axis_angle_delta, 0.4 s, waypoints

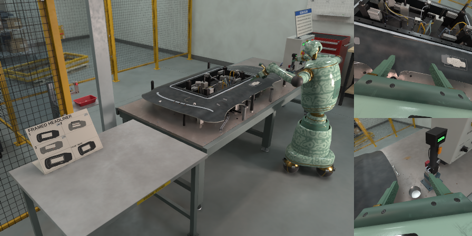R 512 -603 971, 78 -39 -48, -45 -89 0, 80. L 490 435 1016, 76 -1 -65, 0 -100 1, 91. Base. Camera -700 2822 1872, 60 -66 -44, -74 -67 0

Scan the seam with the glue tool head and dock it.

right position: -2.1 8.3 2.4; rotation: 0.45 0.84 0.29 5.8
left position: 0.0 0.0 0.0; rotation: 0.12 -0.97 -0.22 0.1
base: 0.0 0.1 0.0
